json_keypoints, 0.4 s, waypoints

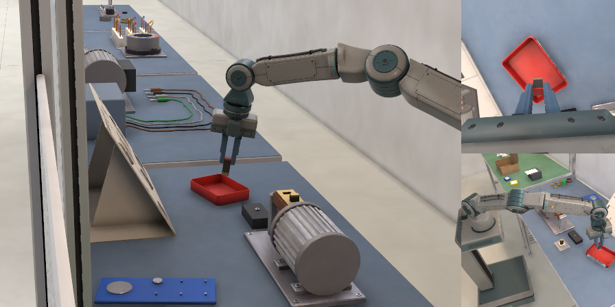R 666 -420 954, 13 -8 -99, -99 8 -14, 17. Base. Camera 809 1425 1570, -8 -95 -31, -100 7 3
{"arm": {"points": [650.0, -410.3, 1072.1, 683.9, -421.3, 956.0, 647.3, -418.4, 951.0]}, "base": [0.0, 0.0, 0.000]}

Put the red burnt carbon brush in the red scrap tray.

{"arm": {"points": [650.9, -407.9, 1061.7, 676.6, -418.5, 944.5, 656.8, -416.9, 941.8]}}
